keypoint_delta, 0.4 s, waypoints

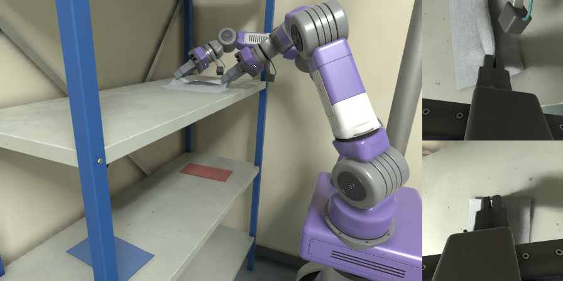R -120 122 1085, -80 56 -20, 10 46 88, 3. L 54 122 1007, -75 60 27, 60 46 65, 2. Camera 1179, 1 32 95, 100 -2 0

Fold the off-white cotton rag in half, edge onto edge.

R501507507501497489502507513 L502507507513507515495497496
